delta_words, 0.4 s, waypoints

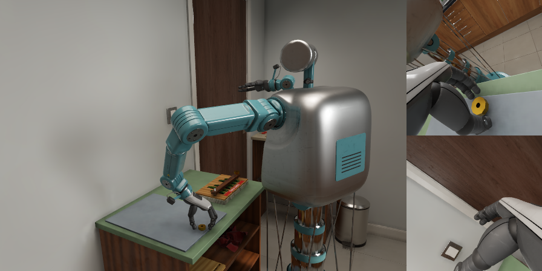R 208 108 1525, -98 3 -17, -16 23 96, 96, tips 15 -12 123, 21 106 124, 4 106 125. L -28 590 991, 0 100 0, -100 0 -3, 44, tips 15 -18 124, 24 -76 125, 7 -76 125. Base. Camera 615, -1 23 97, 100 4 0

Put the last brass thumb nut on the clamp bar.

L right 0 close 11t500494500i500505500m500505500 B500500500
